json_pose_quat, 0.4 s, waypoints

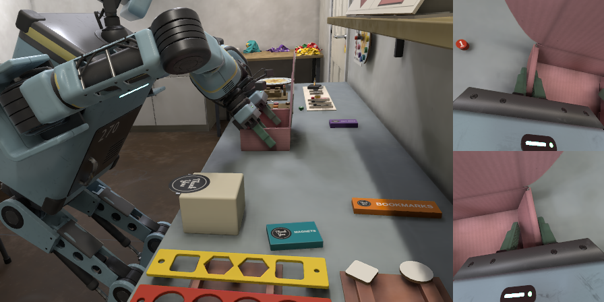R 539 60 26, 65 -9 -75, 3 -99 14, 38. L 542 261 28, 65 2 -76, 3 -100 -1, 9. Base. Camera 621 -842 349, -21 91 -36, 98 20 -7
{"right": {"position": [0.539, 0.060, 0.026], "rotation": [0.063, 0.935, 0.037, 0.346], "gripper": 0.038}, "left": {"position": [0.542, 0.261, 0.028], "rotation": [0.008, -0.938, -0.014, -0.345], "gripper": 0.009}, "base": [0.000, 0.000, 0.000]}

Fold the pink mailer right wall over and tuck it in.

{"right": {"position": [0.541, 0.054, 0.025], "rotation": [0.068, 0.936, 0.037, 0.343], "gripper": 0.000}, "left": {"position": [0.541, 0.262, 0.021], "rotation": [0.008, -0.940, -0.011, -0.342], "gripper": 0.004}, "base": [0.000, 0.000, 0.001]}
